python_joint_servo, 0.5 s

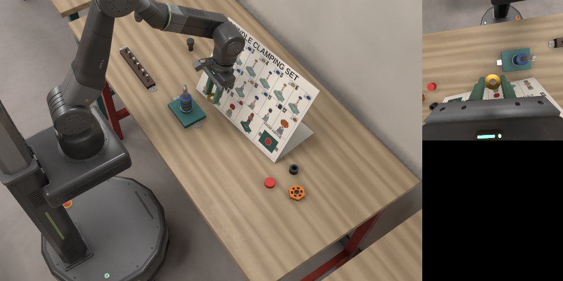R joints 11 35 85 -3 75 -7, 474 -158 1021, -26 1 -96, 5 100 -1, 35. Torso joints 499. Base. Camera -72 -977 2249, 30 46 -83, 83 -55 0
arm.servo_j([0.194, 0.614, 1.486, -0.047, 1.304, -0.127])
arm.gripper.move(0.035)
torso.move(0.499)
base.move(0.000, 0.000, 0.000)

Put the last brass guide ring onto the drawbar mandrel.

arm.servo_j([0.018, 0.492, 1.647, 0.007, 1.269, 0.032])
arm.gripper.move(0.029)
